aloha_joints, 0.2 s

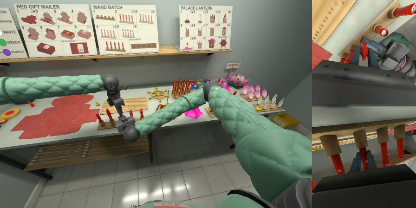R joints 77 21 -111 124 -9 -80 101, 642 151 73, 86 40 -31, -42 91 0, 18. L joints 94 47 -101 121 87 -82 -161, 646 152 131, 0 0 -100, -82 -57 0, 22. Torso joints 628. Base. Camera 146 -10 615, 74 -11 -67, -15 -99 0
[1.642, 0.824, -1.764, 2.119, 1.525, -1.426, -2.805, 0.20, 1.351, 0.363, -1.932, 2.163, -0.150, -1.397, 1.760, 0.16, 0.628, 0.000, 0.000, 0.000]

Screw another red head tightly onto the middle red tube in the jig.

[1.639, 0.824, -1.768, 2.121, 1.519, -1.423, -2.812, 0.16, 1.350, 0.363, -1.932, 2.162, -0.152, -1.396, 1.762, 0.00, 0.628, 0.000, 0.000, 0.000]
